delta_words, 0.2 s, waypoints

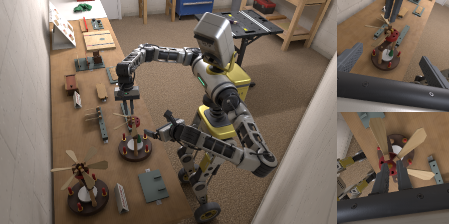R -144 814 898, 8 97 -21, -99 6 -10, 16. L -5 764 762, -56 47 68, 77 0 63, 110. Base. Camera 1101, 3 67 74, 100 -5 0

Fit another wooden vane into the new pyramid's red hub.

R left 71 up 2 away 80 tipaway 3 cw 18 open 14 L right 0 tipaway 0 close 1 B500500500
